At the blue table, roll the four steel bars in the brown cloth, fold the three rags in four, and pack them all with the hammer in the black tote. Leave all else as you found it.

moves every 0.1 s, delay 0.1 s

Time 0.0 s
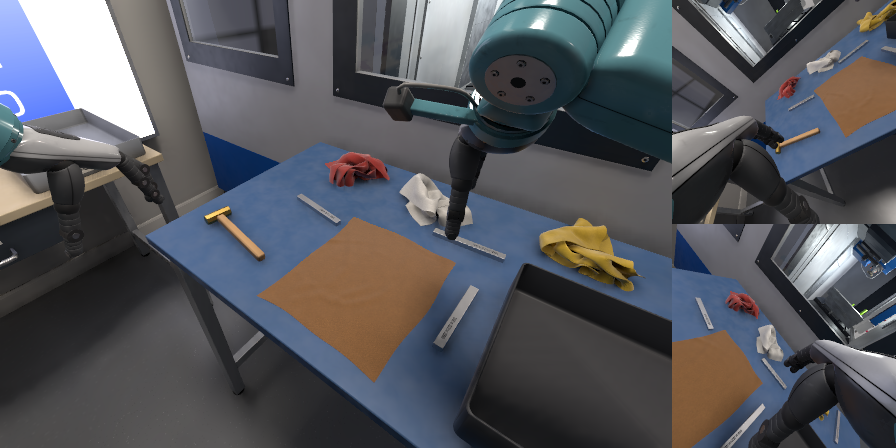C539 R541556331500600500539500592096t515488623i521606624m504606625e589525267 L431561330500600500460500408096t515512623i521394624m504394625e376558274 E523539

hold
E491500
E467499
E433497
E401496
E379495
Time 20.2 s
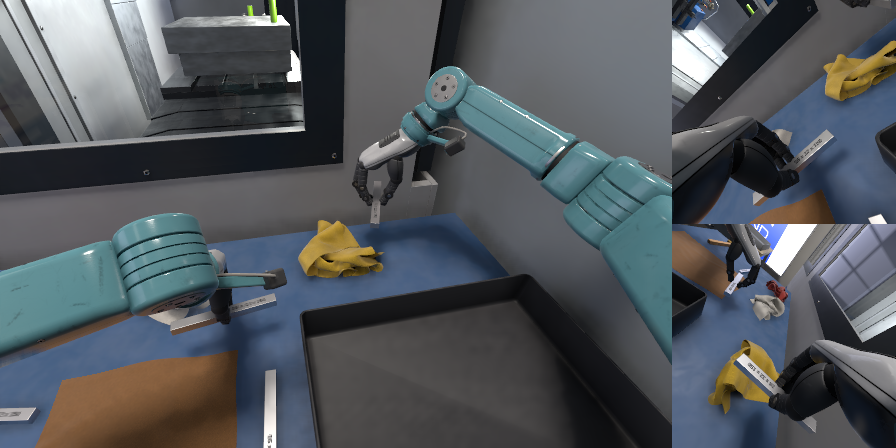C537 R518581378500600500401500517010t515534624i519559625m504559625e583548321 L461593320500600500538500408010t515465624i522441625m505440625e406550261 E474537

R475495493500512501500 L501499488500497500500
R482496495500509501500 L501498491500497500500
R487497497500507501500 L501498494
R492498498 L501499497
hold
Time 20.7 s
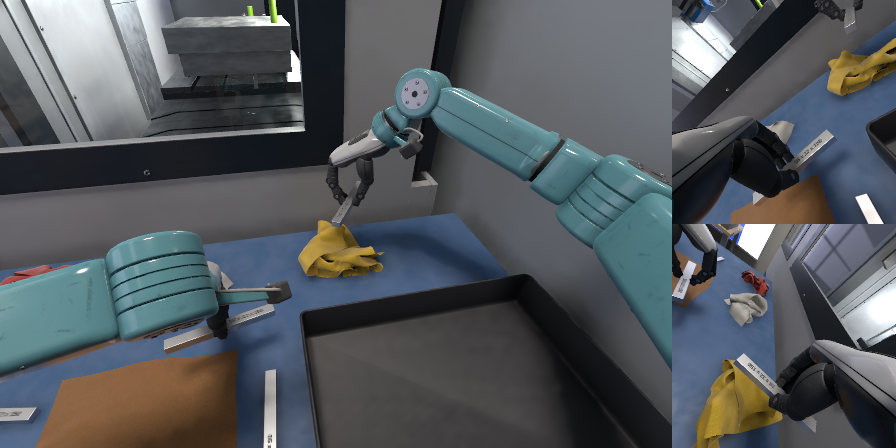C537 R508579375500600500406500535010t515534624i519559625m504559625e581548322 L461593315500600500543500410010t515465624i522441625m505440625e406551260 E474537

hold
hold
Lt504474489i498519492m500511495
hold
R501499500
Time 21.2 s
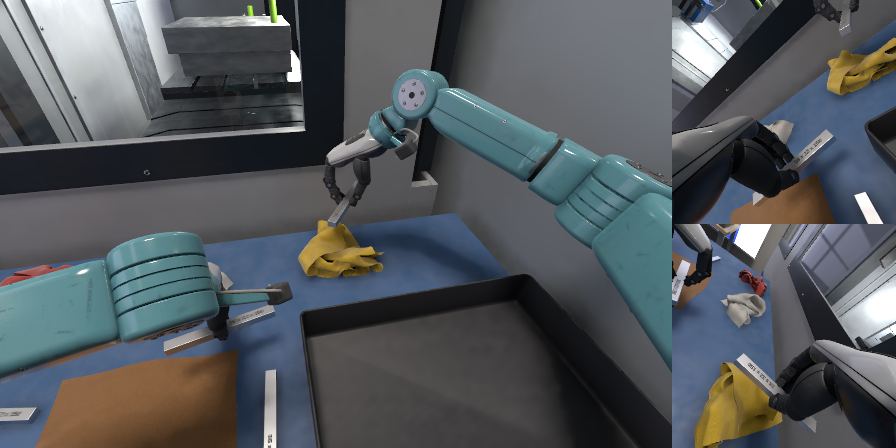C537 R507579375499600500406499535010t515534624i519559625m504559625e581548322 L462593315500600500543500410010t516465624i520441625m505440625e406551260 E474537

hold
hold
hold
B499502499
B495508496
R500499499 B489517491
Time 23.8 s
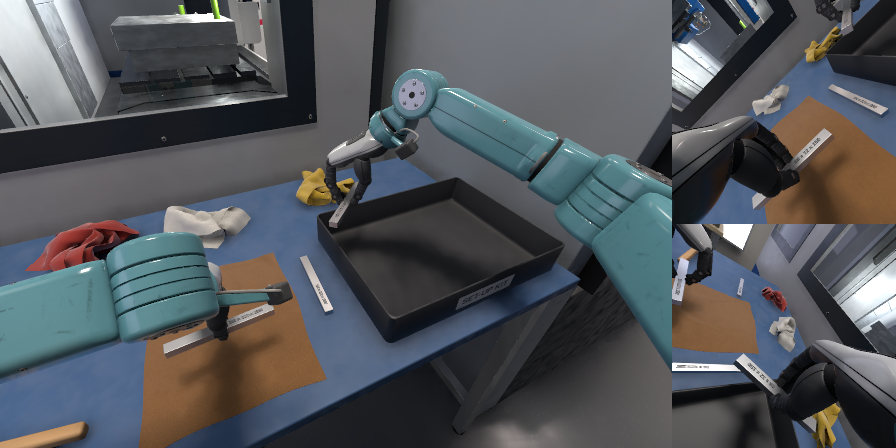C537 R508579375500600500406500535010t515534624i519559625m504559625e581548322 L462593315500600500543500410010t516466624i520441625m505441625e406551260 E474537

hold
E503501
E521505
E550511
E578517
E590520
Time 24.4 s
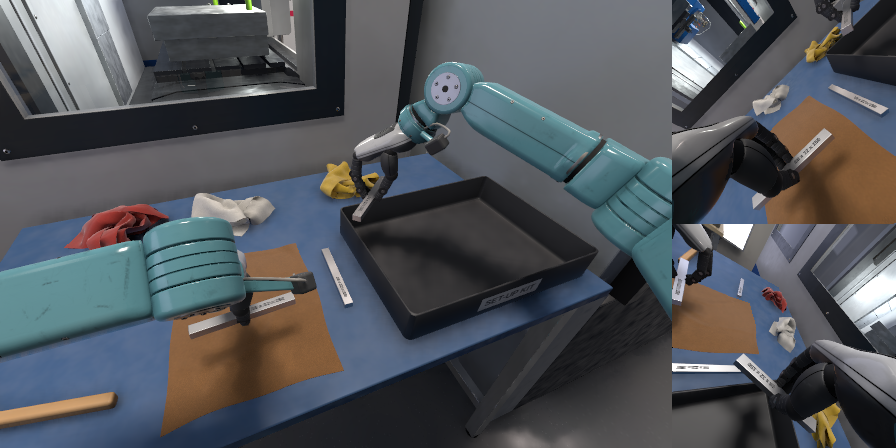C539 R532578372500600500413500550010t515534624i519559625m504559625e596547307 L477592321500600500527500404010t516466624i520441625m505441625e413550276 E484539

Lt500474489 E579518
E550511
hold
hold
hold
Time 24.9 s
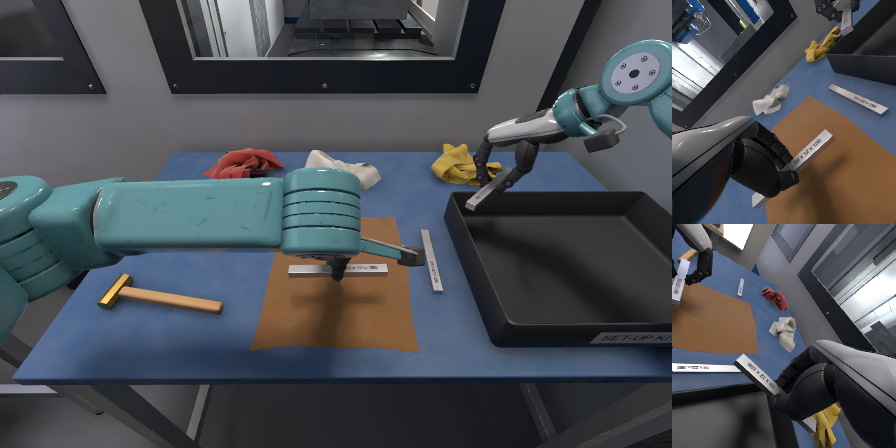C543 R570577359500600500430500572010t515534624i519559625m504559625e614546279 L503591325500600500500500400010t515466624i520441625m505441625e429549299 E500543

hold
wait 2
R496499498500498500500 L495499503
R492499496500495500500 L488499507500501500500
R486500495500492500500 L481499511500502500500
R482500493500490500500 L476499514500503500500
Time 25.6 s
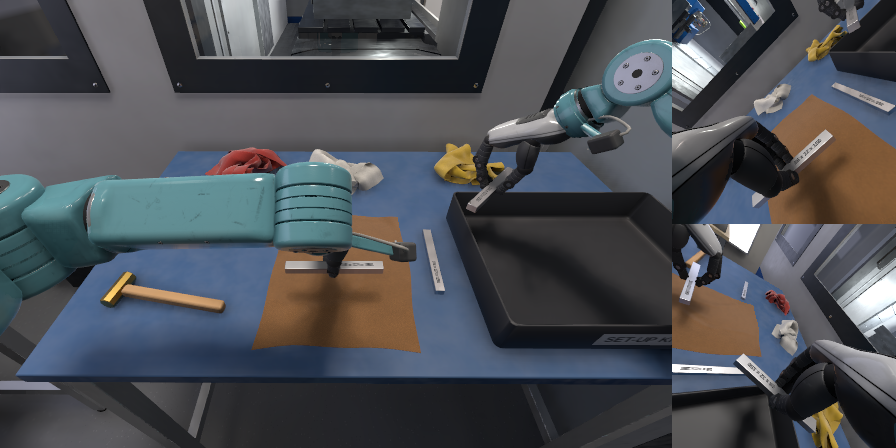C543 R568577358500600500426500567010t515534624i519559625m504559625e613546280 L499591328500600500498500400010t515466624i520441625m505441625e425549299 E500543

R478500491500487500500 L469499518500503500500
R475501490500485500500 L464499521500503500500
R472501489500483500500 L461500523500503500500e465496487
R473501489500483500500t502527489i501480491m500489495 L461500523500504500500e467495486
R474502489500484500500 L462499523500504500500
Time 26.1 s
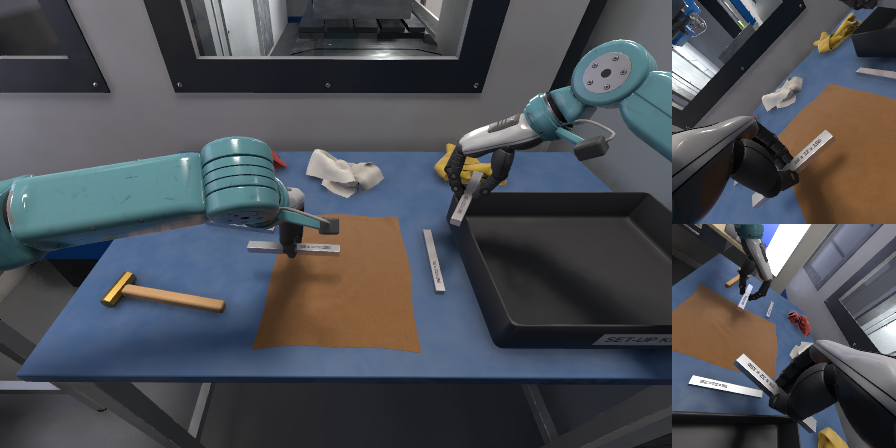C543 R554578353500600500410500544010t515534624i521559625m504560625e609548284 L481591339500600500492500400010t515466624i520441625m505441625e408548293 E500543

R476505490500485500500i499481492 L463500523500503500500
R478508491500486500500i496486494 L464502523501503500500
R481511492500486500500 L465504523501503500500
R484516492499487500500t504528488i499484493m501490495 L466506523500503500500
R486519493499489501500 L468507523500503500500
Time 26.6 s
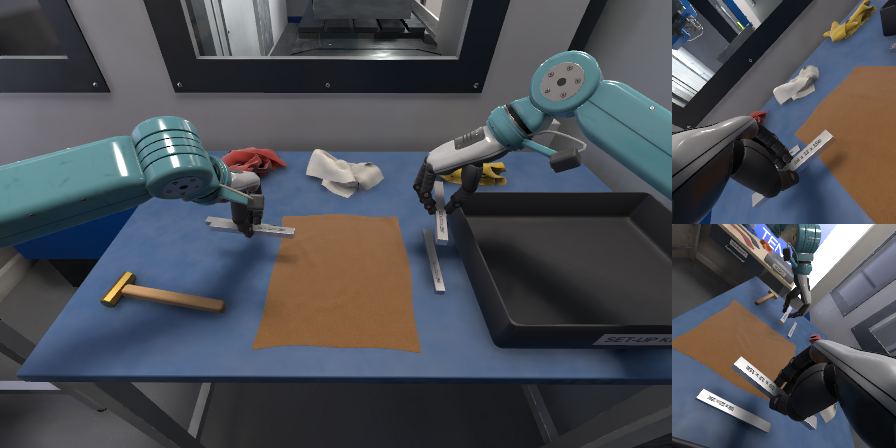C543 R544583348500600500402500520010t513534624i522558625m503560625e603551287 L462593351500600500486500401010t514466624i520441625m505441625e397548286 E500543

R489522495500491500500 L472508521500503500500
R492523496501492500500e495508501 L477509517e495500496
R494524497500494500500e496508500 L483511513501501500500e497500497
R496523498500496500500e496509500 L488512509501501500500
R498521499t505528488 L493512505
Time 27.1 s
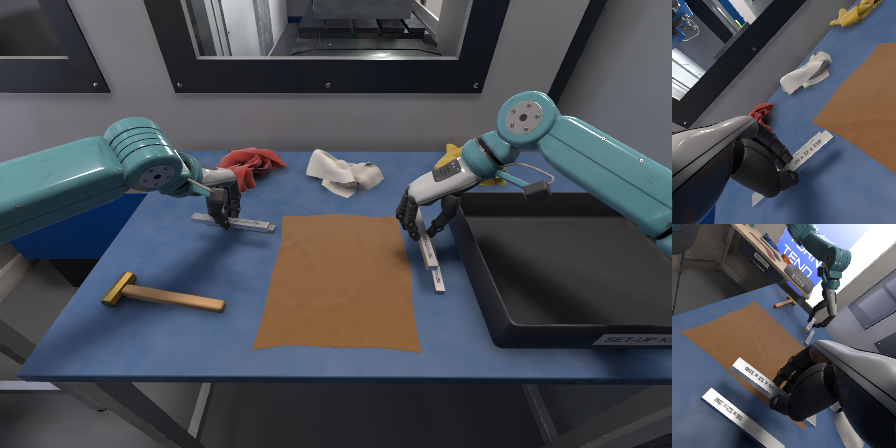C543 R539596346500600500400500507010t513534624i523558625m503560625e600556288 L451599360500600500482500402010t514466624i520441625m505441625e394549284 E500543

R500517500500499500500 L498510502
R500513499 L500507500
R500508499 L501505499
R500504500
Rt506528488m501489494
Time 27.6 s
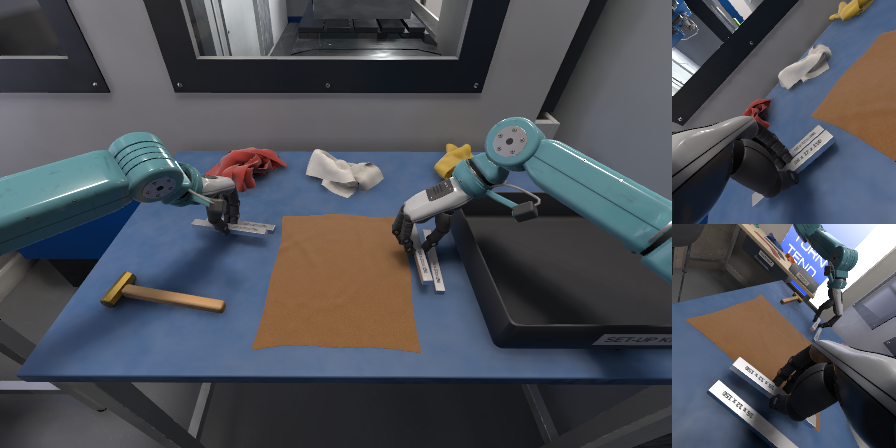C543 R539602346500600500400500506010t514534624i523558625m503560625e599559287 L450602361500600500482500402010t514466624i520441625m505441625e394551284 E500543

R500499500 L500499500
Lt503474489m500510495
L500500500
R500502500500502500500 L500502500
R500505500500503500500 L500506500499501500500
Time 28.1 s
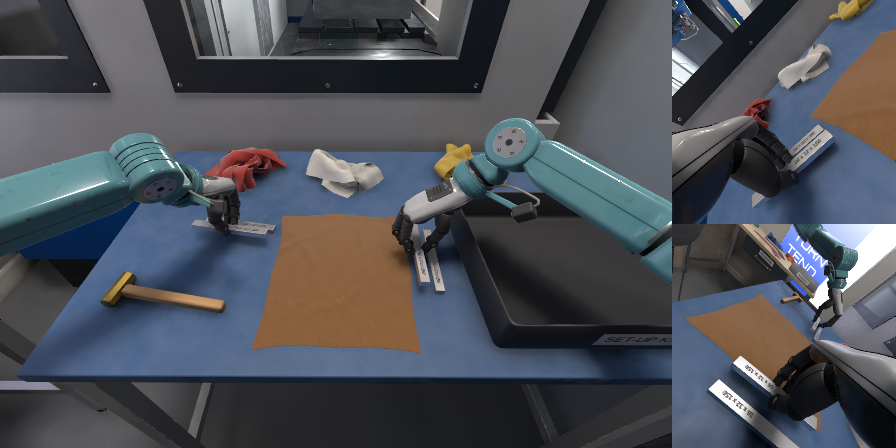C543 R539603346500600500400500507010t515533624i523558625m504559624e599559287 L450603361500600500482500402010t515466624i520441625m504441625e395551284 E500543

R500508499501503500500 L500509500
R500510499501504500500 L500510500
R500510500 L500509500
R500507500 L500507500500500501500
R499504500 L500505500
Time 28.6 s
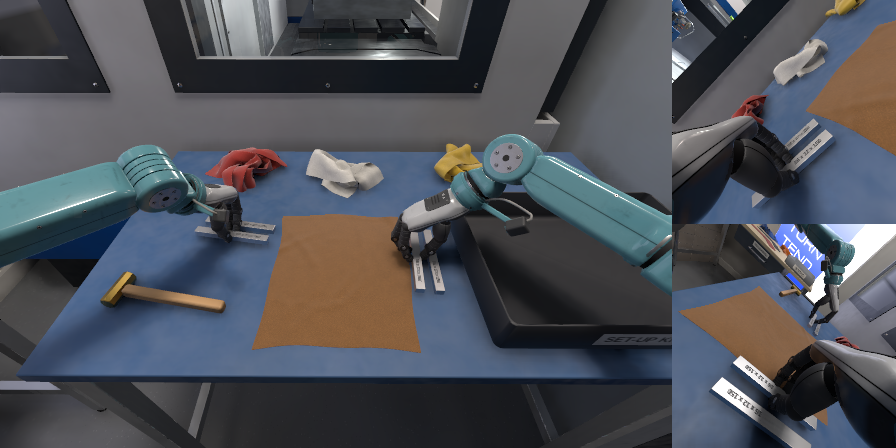C543 R539608346500600500401500511010t515533624i523558625m504559624e600562286 L450608361500600499481499402010t515466624i520441625m504441625e395554284 E500543

R500503500500501500500 L500503500
hold
hold
hold
R500500500t503515495i498491497m500495498 L500501500t501486496i500510497m500505498
Rt501500500i500499500m500499500 Lt499500500i500501500m500500501
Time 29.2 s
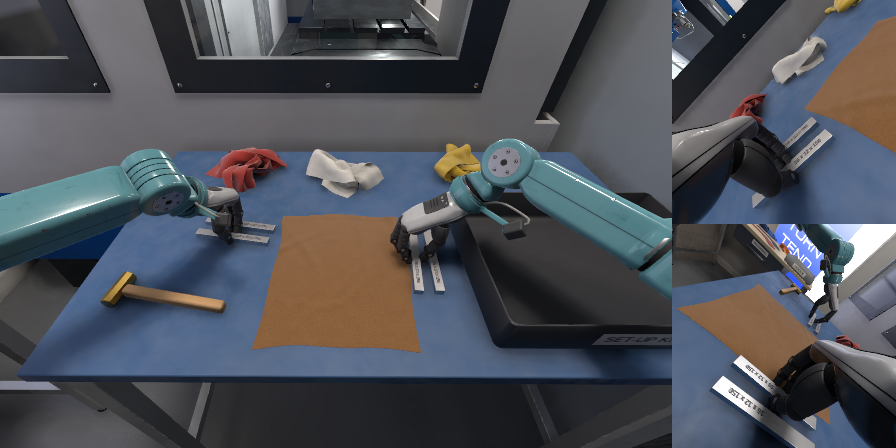C543 R539609346500600500401500512010t515533624i523558625m504559624e600562286 L450609361499600500481500402010t515466624i520441625m504441625e395554284 E500543

Rt500499500i500501500m500501500 Lt500501500i500499500m500499500
Rt500499500i500501500m500502500 Lt500501500i500498500m500498500
Rt500499500i500502500m500503500 Lt500500499i500497499m500497499
Rt500498500i500503500m500503500 Lt500501499i500497500m500496500
Rm500501500 L500501500i500499500m500496500
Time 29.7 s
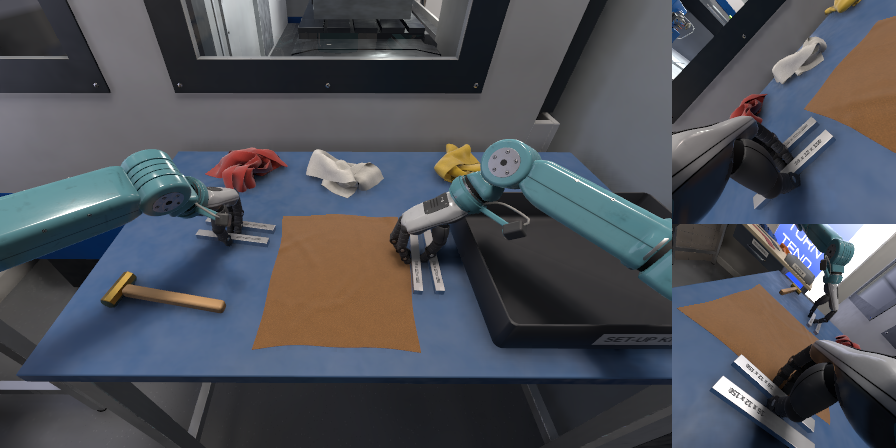C543 R539609346500600500401500512016t516530625i523561625m503562625e600562286 L450609361499600500481500402015t515469624i520438625m504440624e395554284 E500543

Rt500498500 Lm500496501
Rt500498500 Lm500496501
Rt500498499
Lm500496501
hold
Rt499498500 Lm500497501
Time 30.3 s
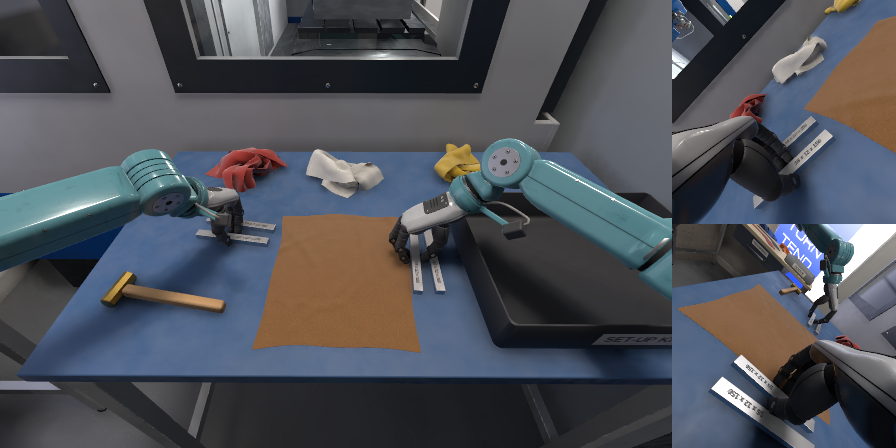C543 R539609346500600501401500512018t516529624i523563625m503562625e600562286 L450609361499600500481500402018t515470624i520438625m504437624e395554284 E500543

hold
Lm500498501
R500496500500499500500 L500496500
R500488500 L500488501500500499500
R500485500499499500500t500499501 L500485501i500499500m500500501
Rt500501501i499501500m500501500 Lt500501501m500501500
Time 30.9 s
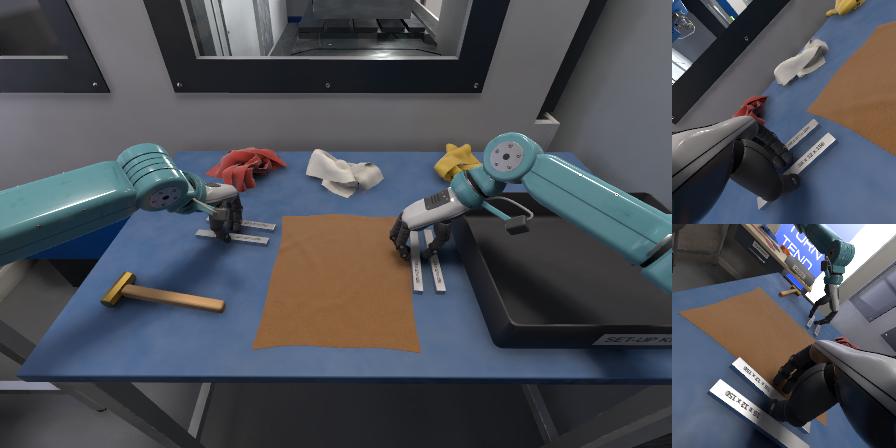C543 R539605346500600500401500511020t515527624i523563625m503562625e600561286 L450605361500600500481500402019t515470624i520438625m504434626e395553284 E500543

Li501499501
Rt500502500i498501500 Li501499500
Rm501501501
R501500500t500495500i499506500m501507501 Lt501505500i500494500m500495500
R502500500500499501500t500490500i500511500m500512501 L501500501t501511500i500488500m500489500
R503500500t500485500i500516500m500515500 L501500503t500516500i500484500m500485500
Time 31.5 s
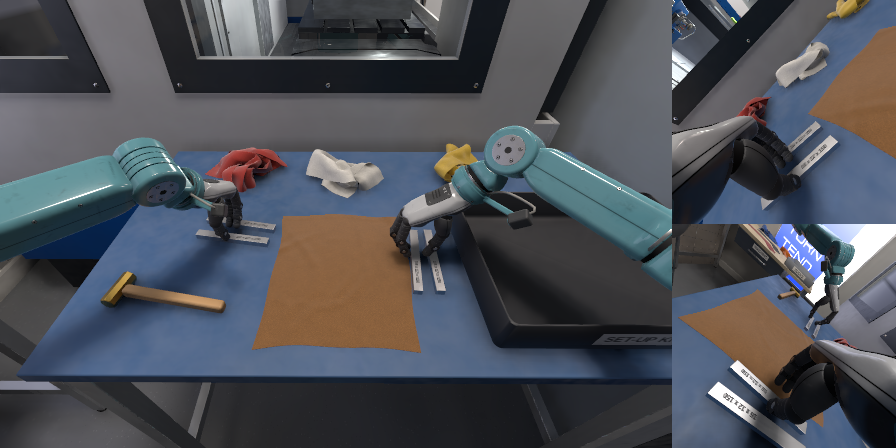C543 R539604346500600500401500511025t515526625i521567625m504567626e600561287 L450605361500600500481500402025t515473624i521433625m504433625e395552284 E500543

R503500500500499501500t500486500i500514500m500514500 L501500504t500517500i500483500m500484500
R504500500501499500500 L501499504m500489500
R504500500501498500500 L501500504500499500500
R504500500500498501500 L500500505
R504500500 L501500505m500499500
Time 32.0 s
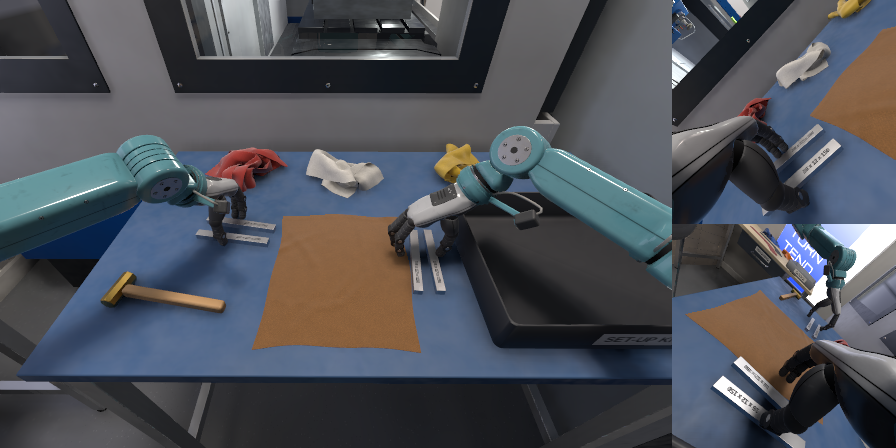C543 R541604346499600500400499508057t515511625i521583625m504583626e601561286 L451605363500600500482500402062t515492625i521414625m504415625e397553285 E500543

R505500500500499501500 L501500504
R505500500500498501500 L501500504
R504500500 L501500504
R502500500500499500500 L501500503
R502500500 L500500502
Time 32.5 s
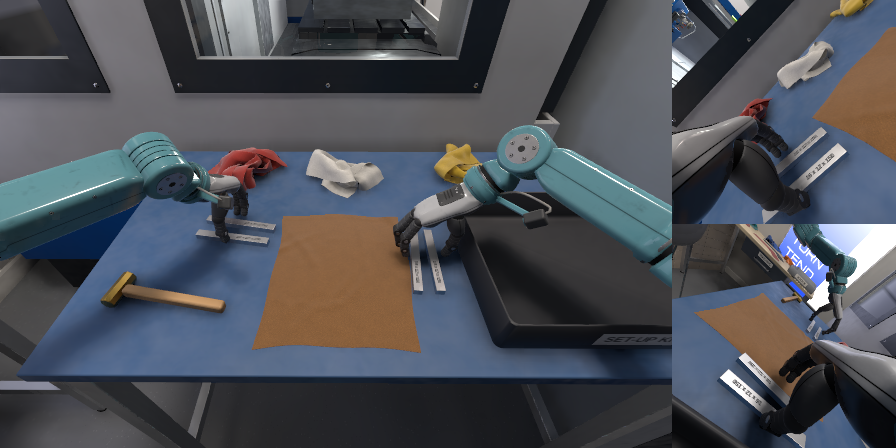C543 R543604346497600500400497506057t515511625i521583625m504583626e601561285 L451605365500600500482500402063t515492624i521414625m504414625e398553286 E500543

hold
hold
hold
R500503501 L500502500
R500505501 L500504499
R499508500500501500500 L500507499
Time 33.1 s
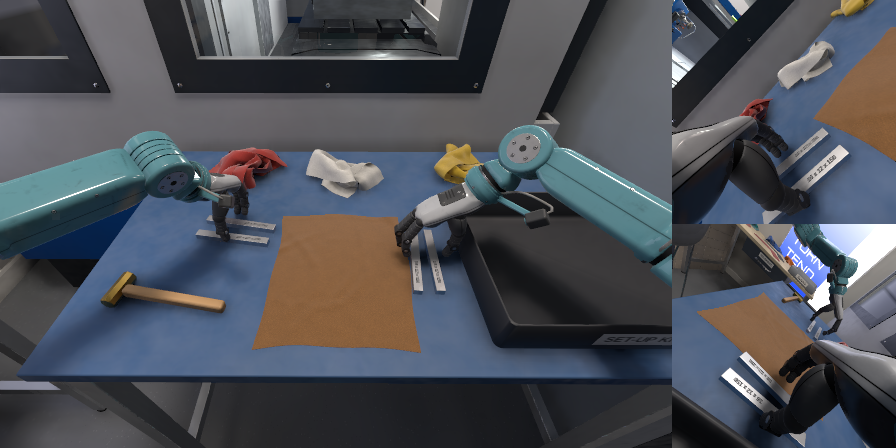C543 R544605346497600500400497506057t515511625i521583625m504583626e601561286 L451605366500600500482500402063t515492624i521414625m504414625e399553286 E500543

R499509500 L500509500
R500508500500501499500 L500508500
R500506501 L500506500
L500503500501500501500
hold
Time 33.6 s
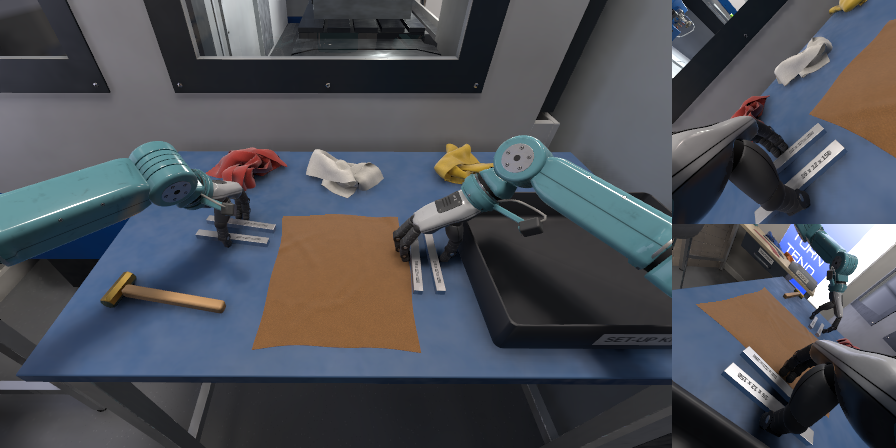C543 R543609346498600500400498507057t515511625i521583625m504583626e601563285 L451609365500600500482500402063t515492624i521414625m504414625e399555286 E500543

R500500500
hold
Rt500504500i500497500m500497500 Lt500497500i500503500m500503500
Rt500506500i500495500m500495500 Lt500495500i500505500m500505500
Ri500495500m500495500 Lm500505500
Rt500504500i500495500m500494500 Lt500496500i500505500m500500499
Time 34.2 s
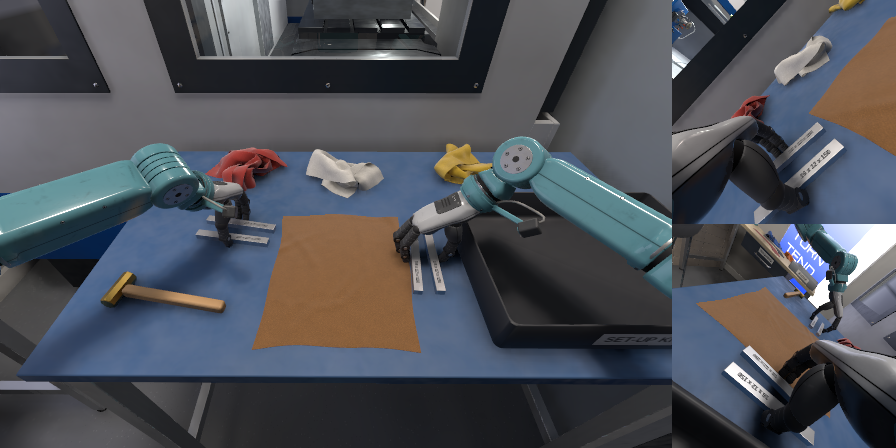C543 R543609346498600500400498507049t515515625i521579625m504579626e601563285 L451609365499600500482500402056t515489625i521418625m504418626e399555286 E500543

Rt500499500i500495500m500494500 Lt500496500i500505500m500499500
Ri499500500m500494500 Lt500501500i501500500m500501500
Ri500502500m500494500 Lt500494500i500504500m500504500
Rt500501500i500499500m500499500 Lt501484498i500510499m500507499
Rt501509499i500493499m500498499 Lt502471494i499518497m500511498
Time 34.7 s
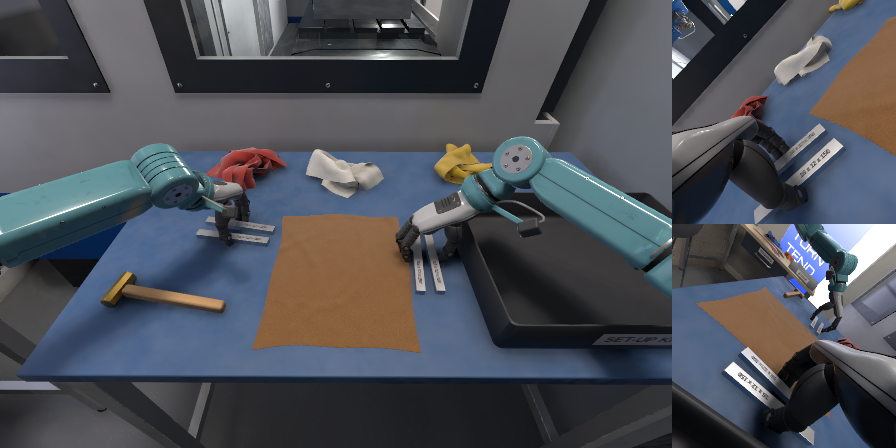C543 R543609346498600500400498507045t515514625i521577625m504572626e601563285 L451609365499600500482500402046t515483624i521423625m504421625e399555286 E500543

Rt501519497i500486498m500495498 Lt502473493i499517496m500509498
Rt502529493i499481496m500490497 Lt502478493i499518495m500512498
Rt502525493i499483496m500491497 Lt502480494i500519495m500510499
Rt502524492i499481494m500489497 Lt502479494i500520495
Lt502477493m500509498
Rt502524492i500481494 Lt502476492
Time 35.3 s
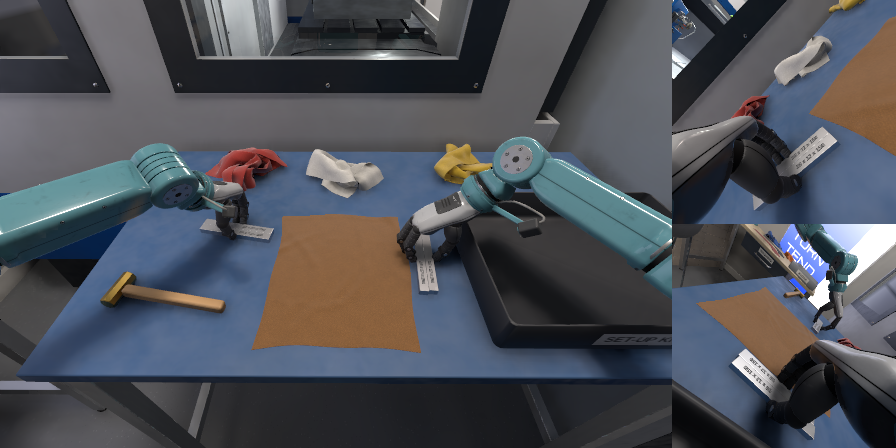C543 R543609346498600500400498507026t516526624i521567625m504567625e601563285 L451609366499600501482500402027t516472623i521432625m504430625e399555286 E500543

Rt502525492
hold
hold
hold
hold
Lm501509497
hold
Rt501525492
hold
Rm501490497
Lm500509497
Ri499482494
hold
Rm500490496
Lt502477492
hold
hold
hold
hold
hold
hold
hold
hold
hold
hold
hold
Lm500510496
hold
hold
hold
hold
hold
Lt501477492
hold
Rt501525492
Rm500489496
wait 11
Rm501489495
hold
hold
Ri500483495
Lm500510496
hold
Rt500525492i499483494
hold
hold
Rt501525492
hold
hold
hold
hold
Lt502477493
hold
hold
hold
Lt502477492
hold
hold
hold
hold
Lm501510496
hold
hold
hold
hold
hold
Li499517495
hold
hold
hold
hold
hold
R500498500 L500498500
R500495500 L500495500
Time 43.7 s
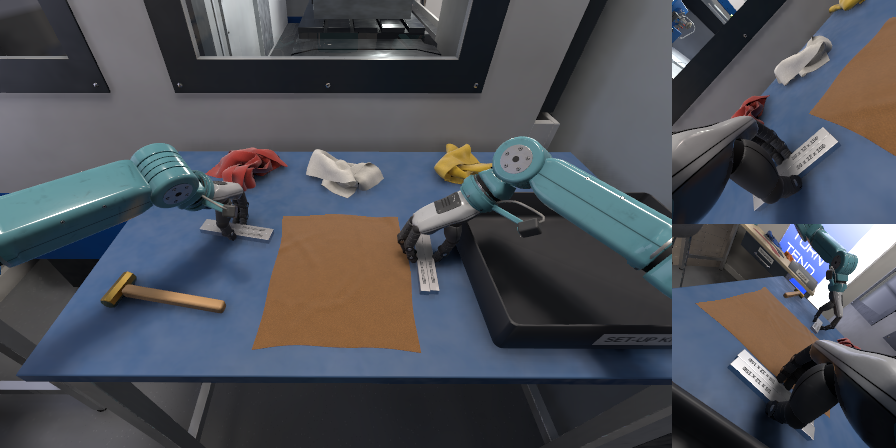C543 R543609346498600500400498507026t515525624i521566625m505566624e601563285 L451609365499600500482500402026t516473624i521432625m505431624e399555286 E500543

R500490500500501500500e504493500 L502491499500500499500
R500485499e505491500 L504487497e498491501
R500481499500502500500t502525492e505491499 L508485493500499500500t502474492i499519494m500513496
R501478499500504500500 L511487490499498500500t501491497i500508497m499503501
R502477499500505500500 L516484488500498500500t500496499i500505499m499501502
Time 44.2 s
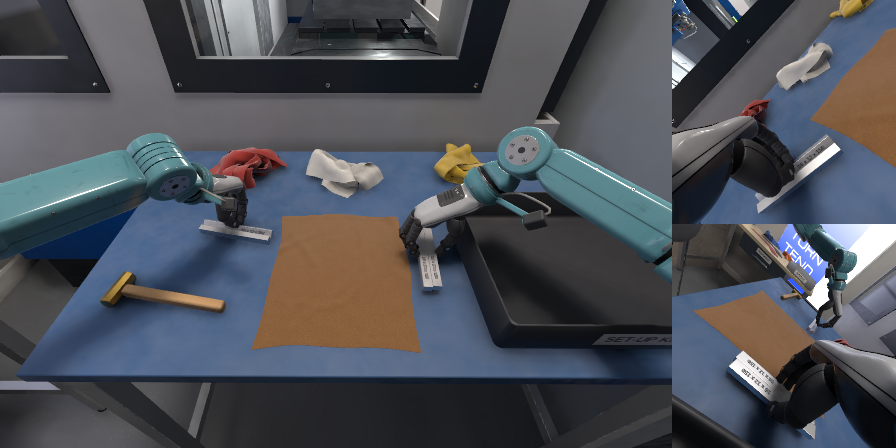C543 R544603346498600500400498510026t515525624i521566625m505566624e603559285 L454603363500600500483500401000t516454618i520445622m505442620e398551287 E500543

R503477498500506501500 L521485485500498500500t499512506i501495504m499495505
R503479497500508501500 L525488482500497500500t499510506m500499504
R504481496500510500500m500489495 L528492480500496500500t499506504i500499502m500501502
R505484495500512500500 L530495479499496500500t500498501i500504500m500505500
R505486495500514500500 L531497479499497500500i500506500m500505500
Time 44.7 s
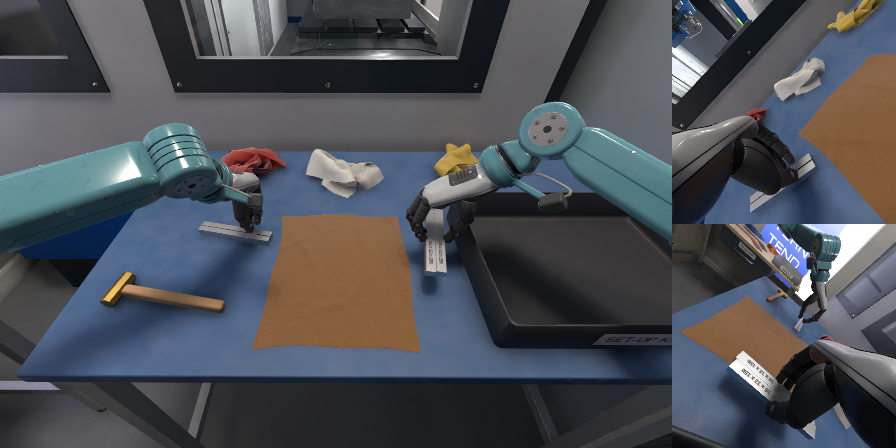C543 R545592345498600501403498524026t515525624i521566625m505566624e609555282 L466597355500600500488500401007t515463624i521441626m504441625e402550289 E500543

R506489495500515500500 L532499478500497500500t500496500i500505500m500505500
R506490494500515500500 L533502477500496500500t500497500i500505500m500505500e519501510
R506490494500515500500t503526492 L533503477500496500500m500503500
R506490494500516500500 L533502478500497500500t501490497i499508497m500504498
R505491494500516500500 L533503478500497500500t502479491i498516493m501507496
